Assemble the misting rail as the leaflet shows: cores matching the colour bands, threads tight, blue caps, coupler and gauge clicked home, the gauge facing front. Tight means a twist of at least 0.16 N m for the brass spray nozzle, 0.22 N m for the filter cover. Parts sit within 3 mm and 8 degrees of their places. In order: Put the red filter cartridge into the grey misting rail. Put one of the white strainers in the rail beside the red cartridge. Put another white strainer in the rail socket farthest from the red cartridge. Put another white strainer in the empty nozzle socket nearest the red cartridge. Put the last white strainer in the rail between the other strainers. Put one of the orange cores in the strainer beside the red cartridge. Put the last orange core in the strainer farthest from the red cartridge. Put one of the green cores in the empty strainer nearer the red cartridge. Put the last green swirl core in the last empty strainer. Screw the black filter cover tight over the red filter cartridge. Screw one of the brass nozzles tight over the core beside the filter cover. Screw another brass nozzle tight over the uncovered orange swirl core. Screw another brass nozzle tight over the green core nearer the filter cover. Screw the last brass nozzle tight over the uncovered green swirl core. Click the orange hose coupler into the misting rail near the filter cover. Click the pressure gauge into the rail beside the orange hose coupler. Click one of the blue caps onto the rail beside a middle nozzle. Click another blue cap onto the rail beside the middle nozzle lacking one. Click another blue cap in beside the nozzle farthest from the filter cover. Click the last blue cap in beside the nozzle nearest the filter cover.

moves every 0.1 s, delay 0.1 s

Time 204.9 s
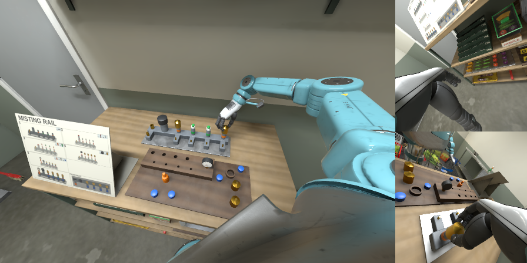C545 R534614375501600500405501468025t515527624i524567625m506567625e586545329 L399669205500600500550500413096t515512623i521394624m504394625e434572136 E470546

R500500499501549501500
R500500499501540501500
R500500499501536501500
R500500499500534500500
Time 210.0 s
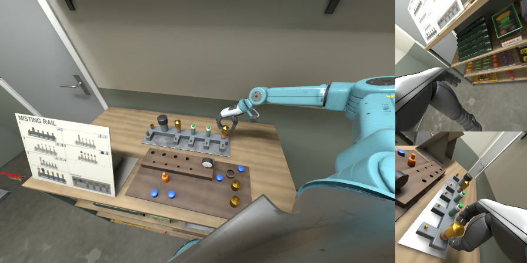C545 R534614375501600500408501540039t515520624i524574625m506574625e601540319 L399669205500600500550500413096t515512623i521394624m504394625e434572136 E470546

R499501499499448500500
R498500500500444501500
R499500500500443500500
R500500500500443499500
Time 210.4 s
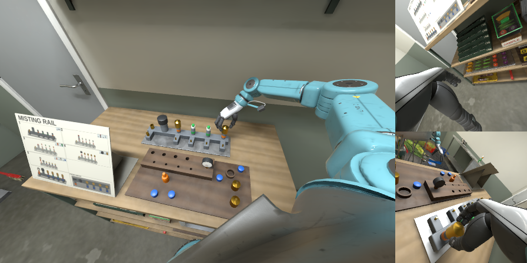C545 R534614374500600500406500466039t515520624i524574625m506574625e589546328 L399669205500600500550500413096t515512623i521394624m504394625e434572136 E470546

R500500500500443499500e438504522
R499500500500443499500
R500499501501443499500
R500499500501443498500
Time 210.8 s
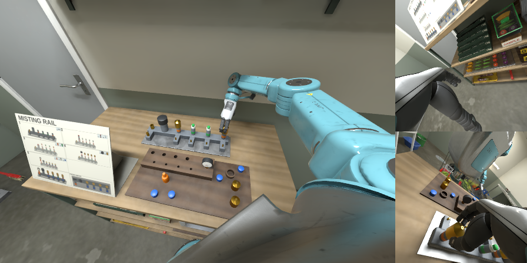C545 R534615374498600500461499408039t515520624i524574625m506574625e565549336 L399669205500600500550500413096t515512623i521394624m504394625e434572136 E470546

R501499501501449498500e472494504
R501499501501470498500
R501499501501489498500
hold
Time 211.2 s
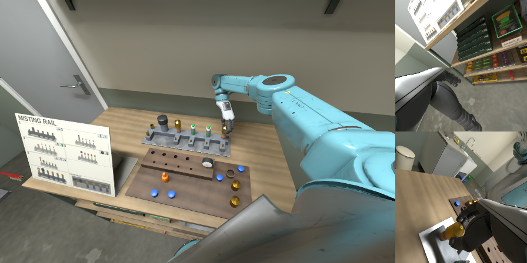C545 R534614374499600500526500403039t515520624i524574625m506574625e553547338 L399669205500600500550500413096t515512623i521394624m504394625e434572136 E470546

hold
hold
R500500501500501500500i500499500m500499500
Rt500505500i500495500m500495500
